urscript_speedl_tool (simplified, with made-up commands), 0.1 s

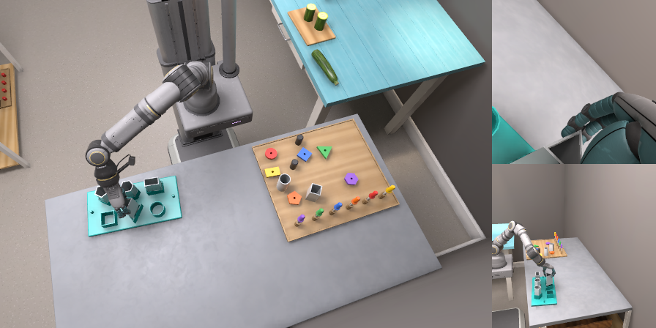R -352 1040 311, 0 100 0, 22 0 -98, 29, tips 13 17 104, 21 59 105, 5 58 105. Base. Camera 1988, 4 91 41, 100 -4 0

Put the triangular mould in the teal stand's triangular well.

speedl(in_tool([-0.012, -0.014, 0.030, -0.06, -0.08, 0.17]), a=5)
rq_move(210)
set_thumb([0.000, 0.000, 0.000])
set_index([0.000, 0.000, 0.000])
set_middle([0.000, 0.000, 0.000])
set_base([0.000, 0.000, 0.00])
